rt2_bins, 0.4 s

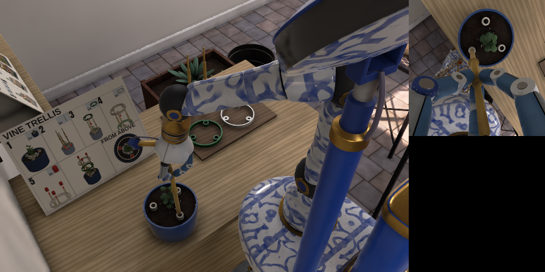R 292 277 311, 14 9 -99, 45 -89 -2, 7, tips 0 -12 146, 10 6 147, -9 6 147. Base. Camera -258 543 1101, 56 -38 -74, -60 -80 -5

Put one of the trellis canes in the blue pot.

0 127 127 119 128 128 128 255 128 128 128 128 128 128 128 128 128 128 128 128
